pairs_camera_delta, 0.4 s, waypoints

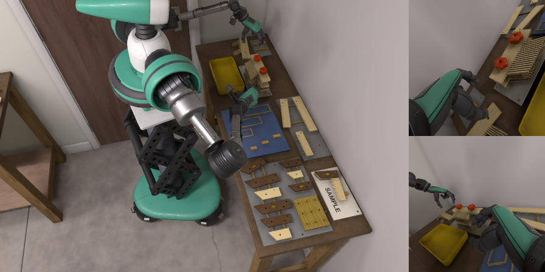R 179 -211 1446, -18 -34 92, 91 -42 2, 32, tips 15 23 124, 24 70 126, 6 70 125, -10 41 66, -21 39 59. L 247 -489 1646, 4 56 83, -96 -21 20, 68, tips 15 -5 124, 24 -88 126, 6 -89 125, -10 -40 66, -21 -39 59. Base. Camera 2033, -4 -59 -81

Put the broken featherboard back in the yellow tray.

R: position x=+0 y=+0 z=+0 grip=-1 thumb thumb_x=+0 thumb_y=+0 thumb_z=+0 index index_x=+0 index_y=+0 index_z=+0 middle middle_x=+0 middle_y=+0 middle_z=+0 ring ring_x=+0 ring_y=+0 ring_z=+0 little little_x=+0 little_y=+0 little_z=+0 | L: position x=-16 y=-39 z=+130 rotation rx=+1.8 ry=-10.0 rz=-15.2 grip=+1 thumb thumb_x=+0 thumb_y=+0 thumb_z=+0 index index_x=+0 index_y=-1 index_z=+0 middle middle_x=+0 middle_y=-1 middle_z=+0 ring ring_x=+0 ring_y=+0 ring_z=+0 little little_x=+0 little_y=+0 little_z=+0 | base forward=+0 left=+0 turn_left=+0.0
